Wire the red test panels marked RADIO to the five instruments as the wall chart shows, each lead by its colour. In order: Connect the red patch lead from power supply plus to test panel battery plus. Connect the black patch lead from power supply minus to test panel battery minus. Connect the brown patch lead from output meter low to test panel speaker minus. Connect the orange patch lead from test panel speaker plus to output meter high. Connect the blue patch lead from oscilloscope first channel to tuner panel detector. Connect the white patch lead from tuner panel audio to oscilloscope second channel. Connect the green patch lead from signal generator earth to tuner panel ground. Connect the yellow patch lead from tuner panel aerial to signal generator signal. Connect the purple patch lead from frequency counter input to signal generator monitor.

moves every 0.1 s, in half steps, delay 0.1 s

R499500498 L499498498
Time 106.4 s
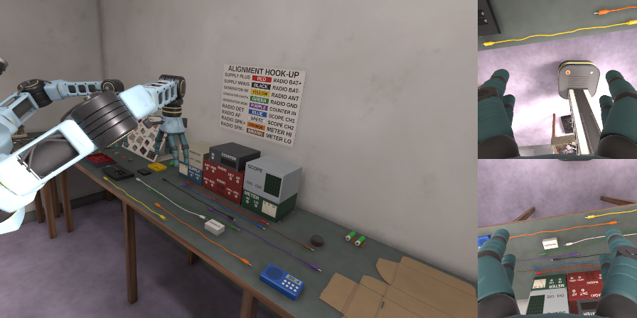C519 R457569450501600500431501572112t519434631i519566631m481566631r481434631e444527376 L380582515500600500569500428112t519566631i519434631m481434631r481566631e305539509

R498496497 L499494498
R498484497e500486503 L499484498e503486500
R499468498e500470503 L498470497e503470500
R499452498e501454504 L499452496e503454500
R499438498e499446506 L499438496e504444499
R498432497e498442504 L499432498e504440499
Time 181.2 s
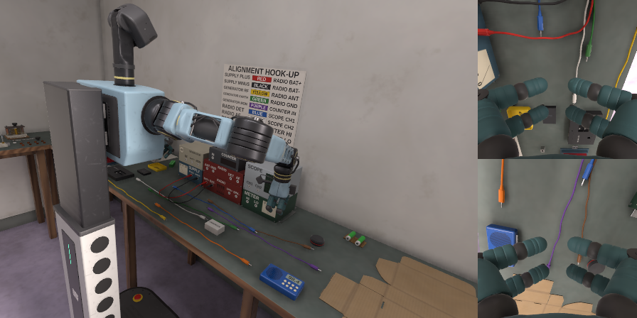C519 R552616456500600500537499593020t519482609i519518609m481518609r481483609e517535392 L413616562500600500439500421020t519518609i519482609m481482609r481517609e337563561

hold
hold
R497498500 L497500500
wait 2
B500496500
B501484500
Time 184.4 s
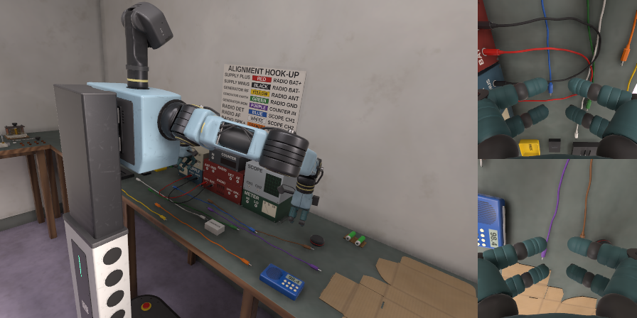C519 R572623451499600500538500593020t519482609i519518609m481518609r481483609e537540389 L452622540499600500439499421020t519518609i519482609m481482609r481517609e380579550

R522530526 L617526443
R522530526 L619524444
R522528526502502499500 L619524444
R523528527502502499500 L619524444
R522530529 L619526444e613490451
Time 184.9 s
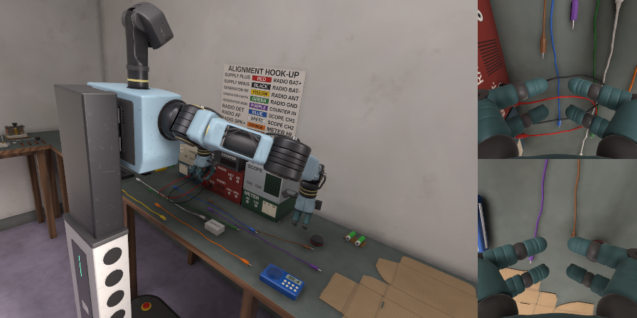C519 R578630457499600500539500592020t519482609i519518609m481518609r481483609e541545396 L480628528499600500439499421020t519518609i519482609m481482609r481517609e406583542

R521538527500502497500 L615528447e611482445
R519548525499502498500 L609532449e603478441
R516560521 L588536457
R511568514 L564536469
R504564509 L537532482
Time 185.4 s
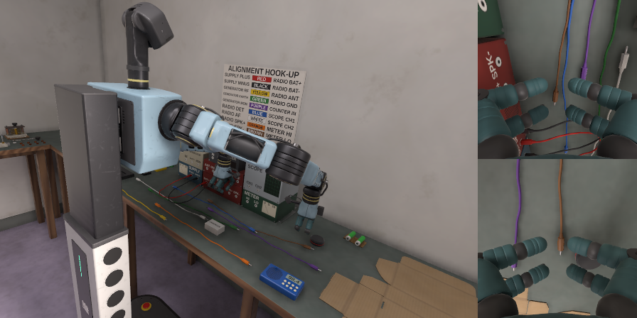C519 R582639462499600500540501591020t519482609i519518609m481518609r481483609e543552406 L500634518498600500439499421020t519518609i519482609m481482609r481517609e427579530

R500552503 L517524492
R498530501
R497514500 L499506498
R497502500502502499500
hold
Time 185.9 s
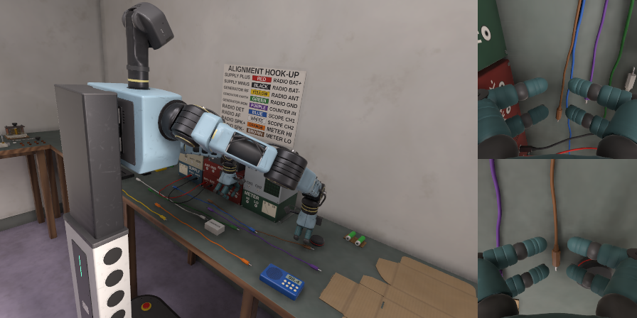C519 R583648463500600500540501591020t519482609i519518609m481518609r481483609e543556409 L504638517500600500439500421020t519518609i519482609m481482609r481517609e428579528

hold
hold
R497498500
hold
L496498501
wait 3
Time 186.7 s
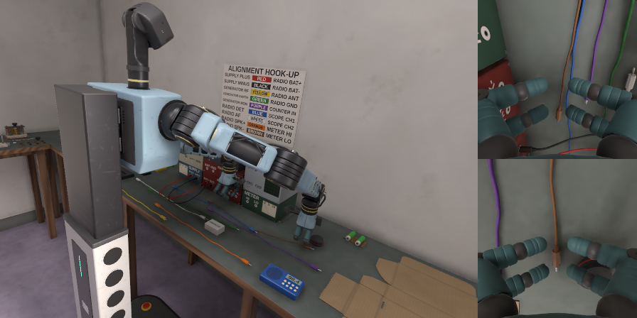C519 R583648463500600500541500591020t519482609i519518609m481518609r481483609e543555409 L504639517500600500439500421020t519518609i519482609m481482609r481517609e428579528

R496510498
R496522498
R495536496
R496540498499500498500
R496536498
